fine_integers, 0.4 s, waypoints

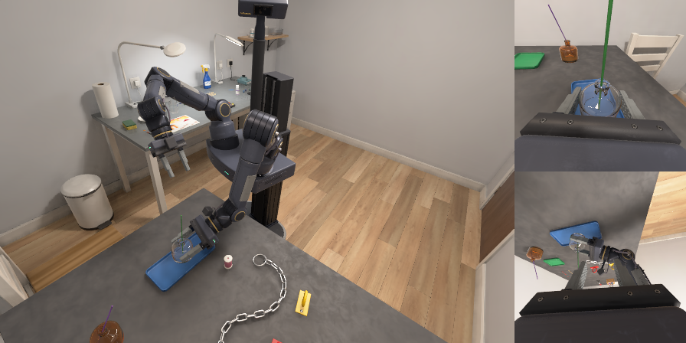R 463 199 250, -6 60 -80, -100 -9 1, 50. L 559 360 64, 94 -7 -34, -7 -100 0, 69. Base. Camera 713 896 774, -53 -61 -59, -78 62 6
46341,19908,25000,-19428,17803,6543,4978,55910,35990,6355,25403,-871,17770,6944,0,0,0

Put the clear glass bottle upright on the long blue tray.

46311,19885,25010,-19434,17775,6552,4978,56146,36151,4024,25465,-746,17784,5932,1,18,0
